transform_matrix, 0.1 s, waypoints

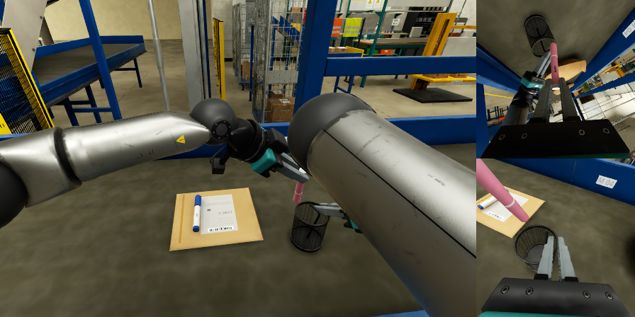R 509 -262 92, 75 33 -58, 40 -92 0, 8. L 477 -177 228, 24 -74 -62, 96 7 29, 15. Camera 99 -9 504, 85 -9 -52, -11 -99 0
right matrix: 0.528 0.402 0.748 0.509 0.235 -0.916 0.326 -0.262 0.816 0.004 -0.578 0.092; gripper: 0.008
left matrix: 0.172 0.955 0.240 0.477 0.664 0.067 -0.744 -0.177 -0.727 0.288 -0.623 0.228; gripper: 0.015

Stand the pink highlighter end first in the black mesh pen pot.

right matrix: 0.527 0.402 0.748 0.510 0.234 -0.916 0.327 -0.262 0.817 0.003 -0.577 0.093; gripper: 0.000
left matrix: -0.046 0.995 0.091 0.465 0.585 0.101 -0.805 -0.198 -0.810 0.016 -0.587 0.236; gripper: 0.000
